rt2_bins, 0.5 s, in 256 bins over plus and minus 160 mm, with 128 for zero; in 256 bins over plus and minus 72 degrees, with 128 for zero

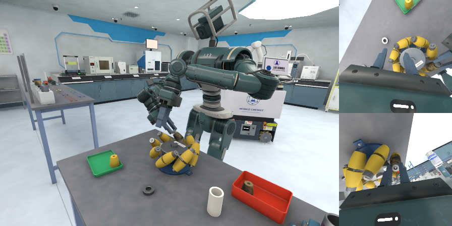R 433 188 118, -39 59 -71, -92 -26 29, 19. L 548 283 204, 35 5 -94, -71 -64 -30, 45. Base. Camera 825 762 424, -52 -80 -31, -84 54 3

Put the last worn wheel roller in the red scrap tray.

0 128 128 128 145 56 200 234 46 145 122 120 128 158 150 128 128 128
